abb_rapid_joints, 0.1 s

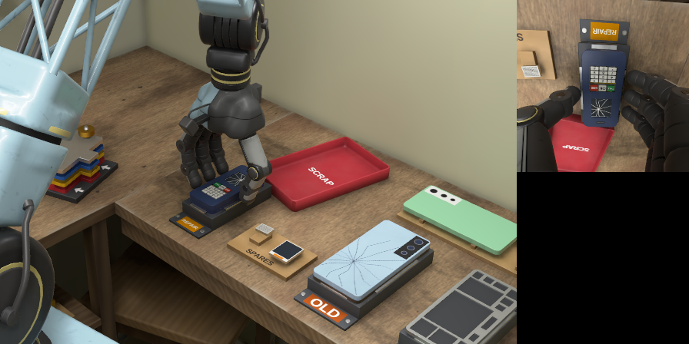R joints -3 38 13 109 -11 34 -59, 673 152 50, -1 2 -100, 15 99 2, 63, tips 0 -44 176, 30 42 178, 0 42 178, -30 42 178. Torso joints 476. Camera -268 -545 806, 70 47 -53, 57 -82 2
MoveAbsJ [-3.4,38.2,12.7,108.6,-11.2,34.5,-58.6], vmax, fine, tool0;
g_MoveTo 62.8;
Set_thumb [0.0,-44.3,175.8];
Set_index [30.3,41.9,178.0];
Set_middle [0.0,41.9,178.0];
Set_ring [-30.3,41.9,178.0];
Set_torso [475.6];

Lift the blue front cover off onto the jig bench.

MoveAbsJ [-3.5,38.4,12.6,108.6,-11.3,34.2,-58.5], vmax, fine, tool0;
g_MoveTo 63.6;
Set_thumb [0.0,-44.7,175.8];
Set_index [30.3,42.3,178.1];
Set_middle [0.0,42.3,178.1];
Set_ring [-30.3,42.3,178.1];
